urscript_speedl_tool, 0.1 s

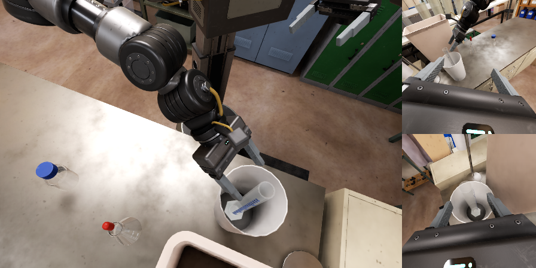R 120 413 115, 61 64 -46, -60 0 -80, 80. L 274 290 411, -70 38 -61, -48 38 79, 110. Camera 753, 5 89 45, 100 -6 0

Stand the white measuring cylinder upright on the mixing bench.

speedl(in_tool([0.012, -0.002, 0.140, 0.00, 0.00, 0.00]), a=5) # right
rq_move(79) # right
speedl(in_tool([-0.002, -0.003, -0.003, 0.00, 0.00, 0.00]), a=5) # left
rq_move(0) # left
